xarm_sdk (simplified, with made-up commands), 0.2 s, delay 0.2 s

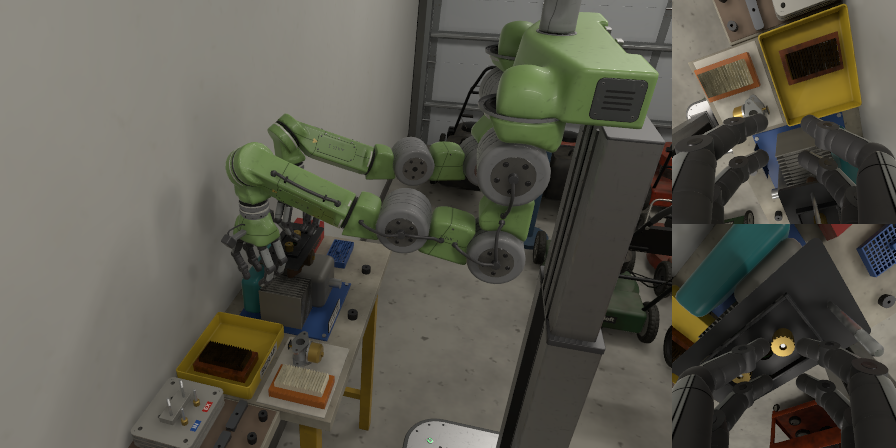R 538 -11 1080, -13 10 -99, -62 -78 0, 22, tips 19 -19 147, 18 19 146, -18 19 146, -18 -19 146. L 550 216 1109, 0 0 -100, 94 -34 0, 28, tips 18 22 147, 18 -22 146, -18 -22 146, -18 21 147. Base. Camera 156 1040 1771, 23 -83 -51, -96 -27 0
right.set_servo_cartesian([537.7, -10.9, 1080.3, -180.0, 9.3, -38.6])
right.set_gripper_position(149)
right.move_thumb(18.8, -19.4, 146.8)
right.move_index(18.4, 18.7, 146.3)
right.move_middle(-18.4, 18.6, 146.4)
right.move_ring(-18.4, -18.7, 146.4)
left.set_servo_cartesian([549.8, 216.3, 1109.0, -179.9, -0.2, 70.3])
left.set_gripper_position(188)
left.move_thumb(18.2, 21.9, 146.8)
left.move_index(18.4, -22.0, 146.4)
left.move_middle(-18.4, -21.6, 146.3)
left.move_ring(-18.4, 21.4, 146.6)
base.move(0.0, 0.0, 0.0)

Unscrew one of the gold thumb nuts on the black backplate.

right.set_servo_cartesian([551.8, -4.6, 1083.8, -180.0, 9.2, -95.0])
right.set_gripper_position(148)
right.move_thumb(18.8, -19.1, 146.8)
right.move_index(18.4, 18.7, 146.2)
right.move_middle(-18.4, 18.1, 145.8)
right.move_ring(-18.4, -19.1, 146.5)
left.set_servo_cartesian([549.5, 216.2, 1109.0, -179.9, -0.2, 70.3])
left.set_gripper_position(191)
left.move_index(18.4, -22.4, 147.0)
left.move_middle(-18.4, -21.7, 146.6)
left.move_ring(-18.4, 21.7, 146.7)
base.move(0.1, -0.2, 0.0)
